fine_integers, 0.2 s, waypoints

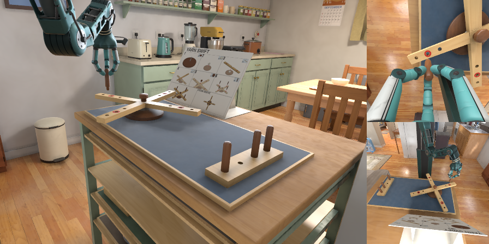R 378 344 171, 0 -1 -100, -40 -91 1, 12, tips 0 -12 151, 13 7 152, -13 8 151. Base. Camera -2 -661 332, 58 74 -34, 79 -61 4
37818,34410,17098,30650,-6484,-10,1183,0,-1216,15095,1298,750,15151,-1342,775,15132,0,0,0

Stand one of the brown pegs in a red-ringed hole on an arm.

37659,34531,16498,30709,-6504,-13,1565,0,1069,13707,-1800,-850,12753,1658,-825,12832,1,0,2
